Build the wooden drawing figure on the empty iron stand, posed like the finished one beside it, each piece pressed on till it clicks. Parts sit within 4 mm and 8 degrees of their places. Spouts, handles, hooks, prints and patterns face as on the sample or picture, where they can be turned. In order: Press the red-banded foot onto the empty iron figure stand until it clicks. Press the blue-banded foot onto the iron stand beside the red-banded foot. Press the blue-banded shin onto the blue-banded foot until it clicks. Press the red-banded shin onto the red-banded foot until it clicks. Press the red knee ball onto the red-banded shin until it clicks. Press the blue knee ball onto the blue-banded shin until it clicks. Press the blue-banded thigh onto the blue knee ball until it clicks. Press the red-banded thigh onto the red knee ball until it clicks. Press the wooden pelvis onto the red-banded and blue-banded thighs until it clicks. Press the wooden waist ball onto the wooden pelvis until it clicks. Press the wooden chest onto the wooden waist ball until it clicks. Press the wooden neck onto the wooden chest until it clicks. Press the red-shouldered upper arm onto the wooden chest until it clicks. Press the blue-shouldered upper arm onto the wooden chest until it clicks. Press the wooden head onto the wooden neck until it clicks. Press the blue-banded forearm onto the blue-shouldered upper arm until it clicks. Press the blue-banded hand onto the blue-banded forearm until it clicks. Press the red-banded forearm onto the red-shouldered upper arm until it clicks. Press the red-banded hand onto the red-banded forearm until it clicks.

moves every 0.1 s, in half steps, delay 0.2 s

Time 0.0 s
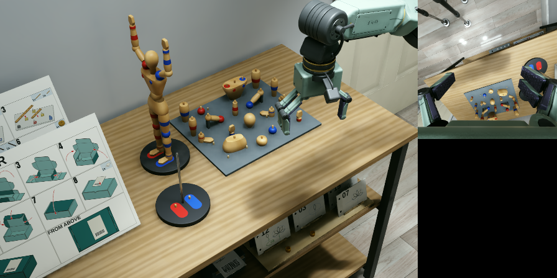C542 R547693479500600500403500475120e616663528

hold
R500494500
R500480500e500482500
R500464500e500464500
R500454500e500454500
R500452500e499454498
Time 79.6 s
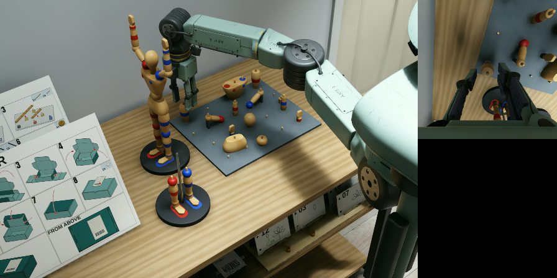C542 R469746568500600500580500440043e547686522

hold
R500504500
hold
hold
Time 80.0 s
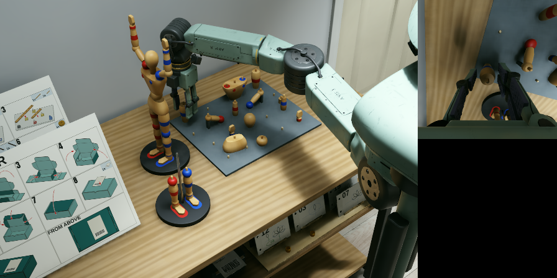C542 R469749568500600500580500440043e547688522

R500500500500500500460
R500500500500500500460
R500500500500500500460
R500500500500500500465
hold
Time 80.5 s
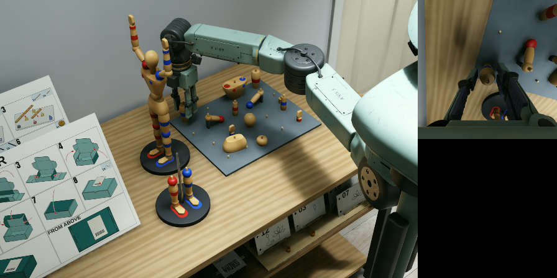C542 R469749568500600500580500440032e547688523

hold
hold
hold
R500490496
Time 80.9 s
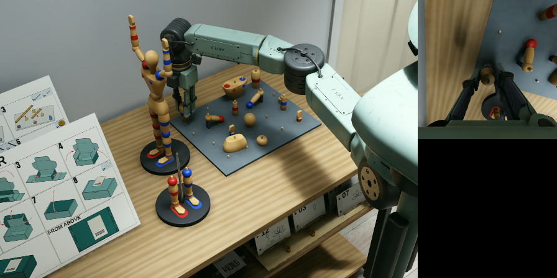C542 R469749568500600500580500440027e547688522

R503472492
R509452479
R514436465502498502500
R519426453
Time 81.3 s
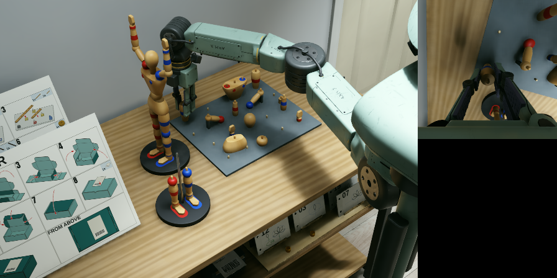C542 R470745567500600500580500440027e550685523

R524422442500500500500
R528420434500500500500
R532420428
R532426428500498498500e544464497
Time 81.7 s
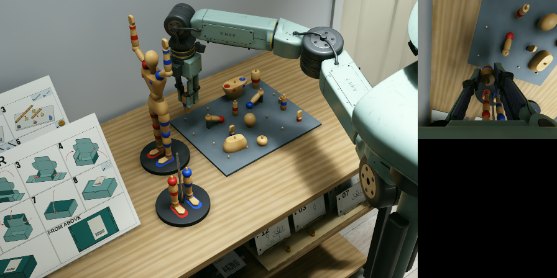C542 R474729556499600502580502441027e562674525

R531430424500498498500e540462494
R533438420e542462491
R535444416498498500500
R534456408496496500500
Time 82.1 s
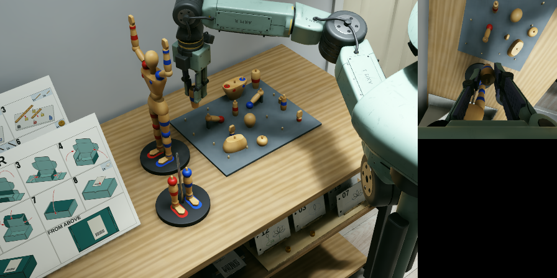C542 R481713539499600504581503442027e572665523

R530470400496496498500
R515480393496496498500
R495486392496496498500
R474492397
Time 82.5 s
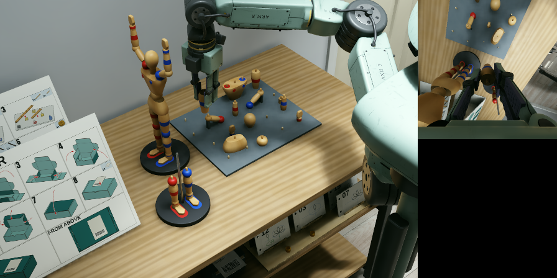C542 R488705519499600503582503443027e578659521

R454494403
R449506417496500500500e433498490
R454522433e434528502
R465534456498500500500e448542507
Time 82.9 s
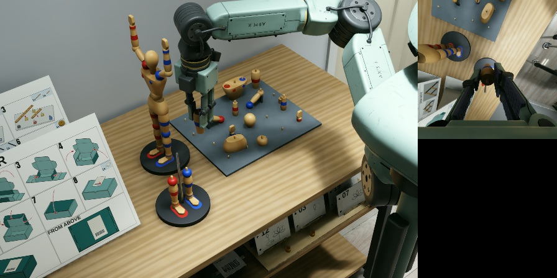C542 R481703497500600502583501445027e566655518

R481536477e470532506
R491526491
R498510496
hold
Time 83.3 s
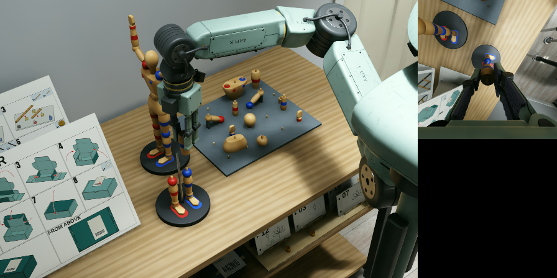C542 R475710488500600501583500444027e559662520

R500500500
hold
R500506500
R500518500500500498500
R500528500
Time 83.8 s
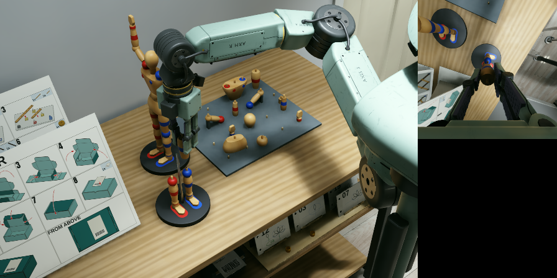C542 R475711488500600500583501445027e559662520

R500530500500500498500
R500528502500500498500
R500522502
R500516500
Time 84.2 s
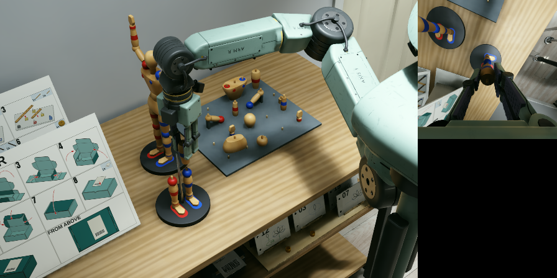C542 R475717488501600500583499445027e558664520

R500510500
R500508500
R500508500
R500508500
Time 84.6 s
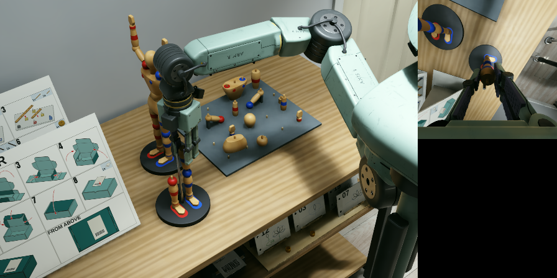C542 R475720488501600500583499445027e558666521

hold
hold
hold
R500508500
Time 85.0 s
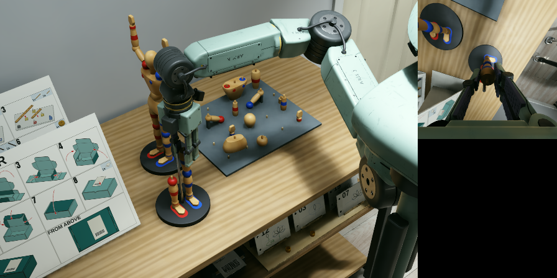C542 R475721488501600500583499445027e558666521

R500516500
R500514500
R500514500
hold
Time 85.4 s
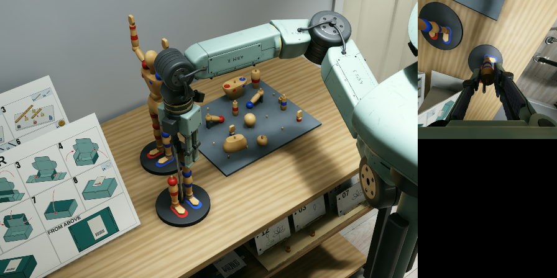C542 R475722488501600500583499445027e558666521

hold
R500508502
R500502502
R500500502
hold
R500500500
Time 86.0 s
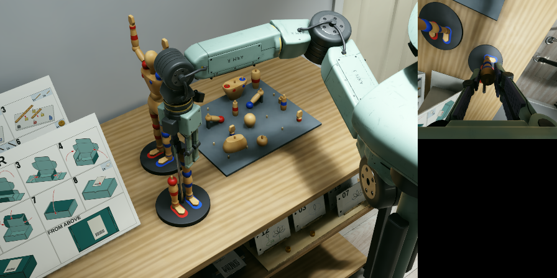C542 R475722488501600500583499445027e558666521

hold
R500500500500500498517
hold
R500500500500500500500
hold
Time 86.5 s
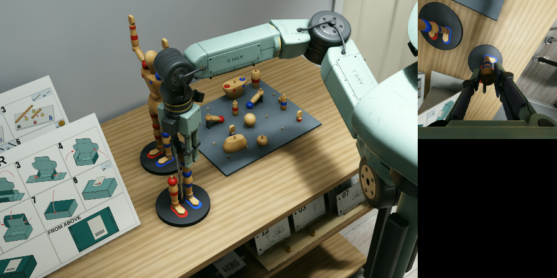C542 R475722488502600500583498444031e558666521

hold
hold
R500496500
R500480500
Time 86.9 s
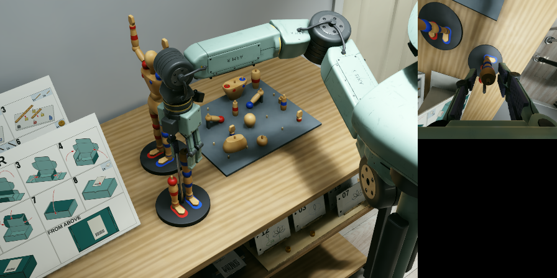C542 R475722488502600500583498444044e558666521

R502460502
R509440513502500500500
R516434529502500502500e520478497
R530450556502500502500e543490507
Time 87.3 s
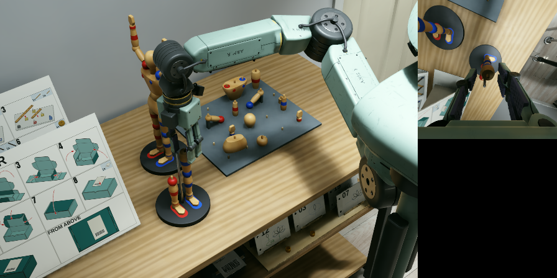C542 R476714489502600500583499444044e559662520

R545474581502500502500e561498512
R554488597504500500500e571506514
R554496599504500500500e567514514
R552502599502502500500
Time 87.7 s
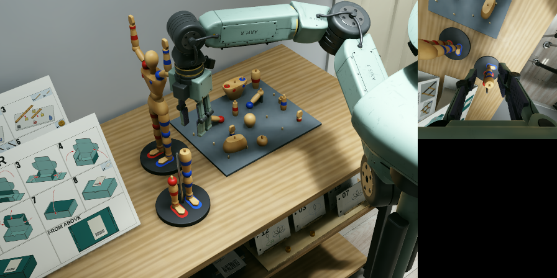C542 R484706505500600502583501445044e571662522

R550504595502502500500
R550506597504502500500
R550510595
R552512599504502500500
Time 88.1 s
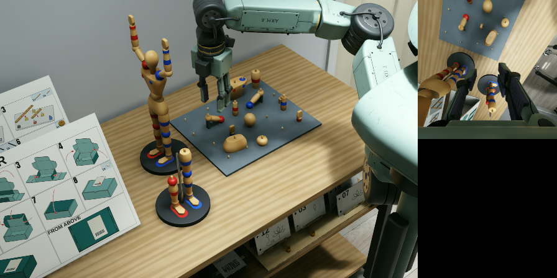C542 R496707527500600504583502444044e584665524

R550514597
R546516595504502498500
R546520595
R544524595504502498500
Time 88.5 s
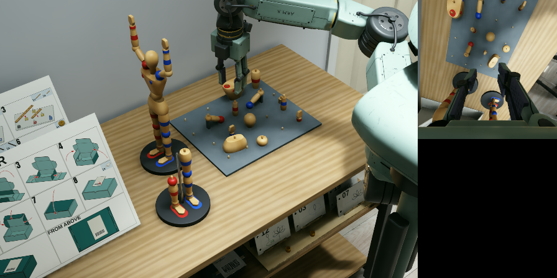C542 R507710548500600506582503443044e593668525

R542528598
R538532596504502498500e499526508
R534536598
R528540598504502496500
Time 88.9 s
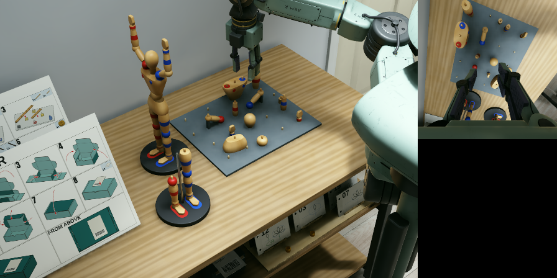C542 R516716570502600507581502442044e594672526

R524542597
R520544597502502498500
R514548595502502498500
R507546582504500496500
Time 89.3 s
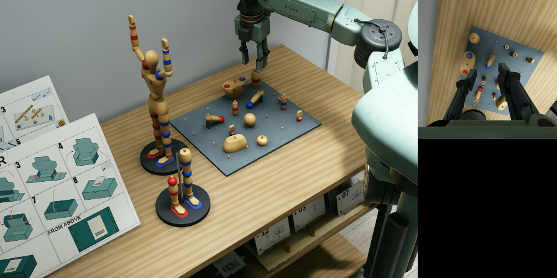C542 R523725591504600507580501440044e587678528

R504544566
R501536544
R500530526
R497516510502500500500
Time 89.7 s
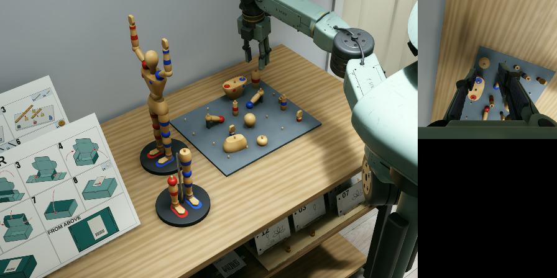C542 R525735606506600508580500440044e574684529

R496506502
hold
hold
R498516500
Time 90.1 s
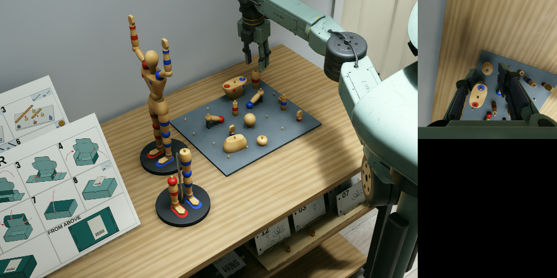C542 R524737607506599508580500440044e572685529

R498534500500502500500
R500544500
R500544500
R500536500
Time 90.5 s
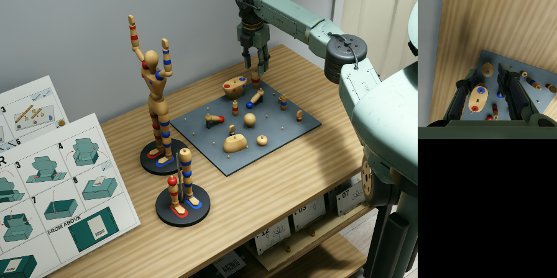C542 R524743607506599508580500440044e573688529

R500526500
R500512500
hold
R500500500
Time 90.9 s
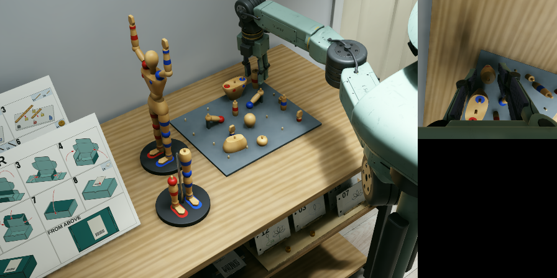C542 R524749607506599508580500440044e574691529

hold
R500500500500500500460
R500500500500500500460
R500500500500500500460
R500500500500500500461
hold
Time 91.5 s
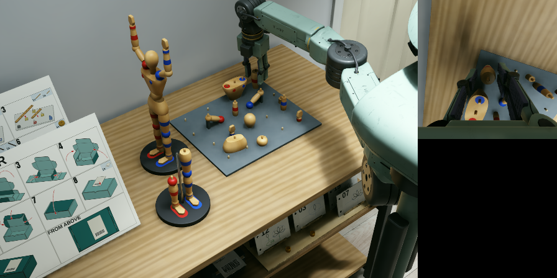C542 R524749607506599508580500440035e574691529

hold
hold
hold
R500496500
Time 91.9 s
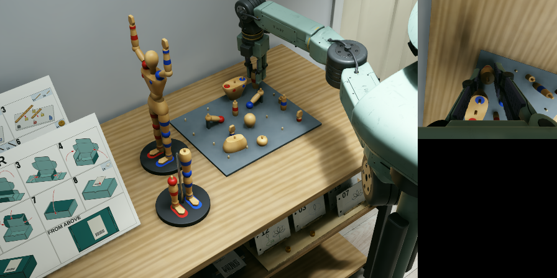C542 R524749607506599508580500440027e574691529

R500480498
R500460494
R497444476
R493438454500498500500
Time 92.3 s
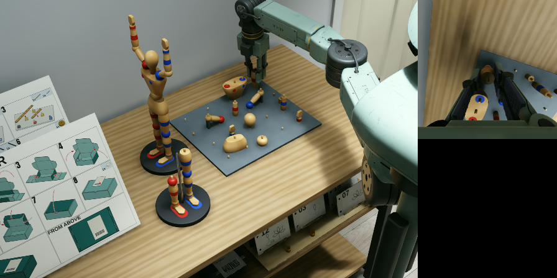C542 R524746607506599508580500440027e574688529

R488444431
R484452411
R484460401
R482462397
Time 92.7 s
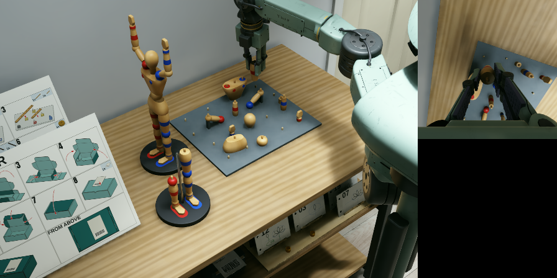C542 R522734595506599510580501440027e586681528

R480466397496498498500
R477468395
R478470397498500500500
R475470393e512488495
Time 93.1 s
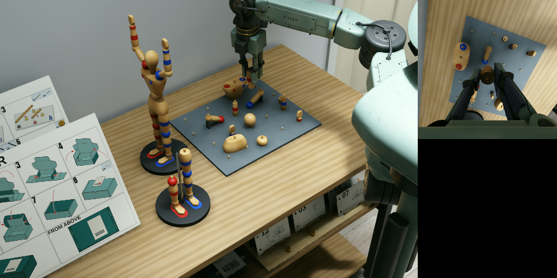C542 R518726573507599509581500441027e594675526

R475472395e504488496
R473474395498498500500
R472474398
R469472394
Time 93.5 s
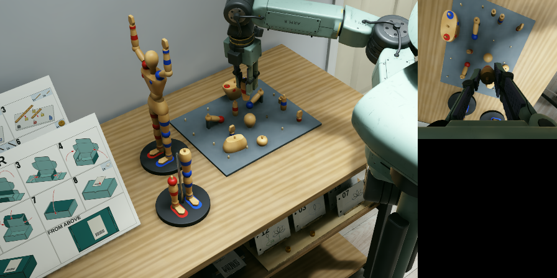C542 R513719550506599510581501441027e596671525

R467474396
R468474400
R463474396496498500500
R460476398
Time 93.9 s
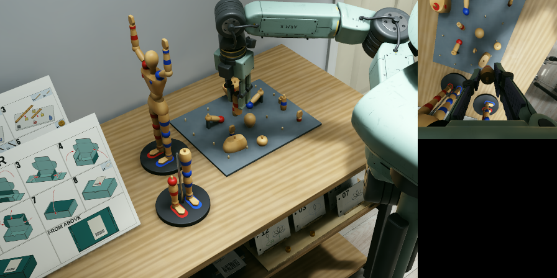C542 R506714528506599510581501442027e591665524

R456476401e441478494
R454478403e435478490
R450478403500498500500e427476486
R446480407
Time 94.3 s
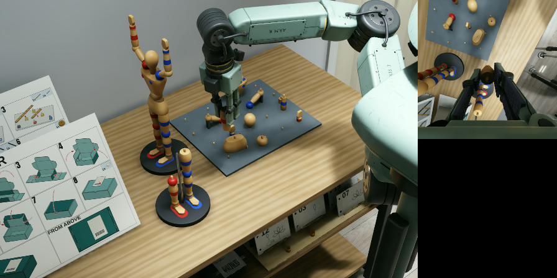C542 R497708506506599508582500442027e578660522

R438484412
R433492418
R424504431
R419516449500498502500e412508471
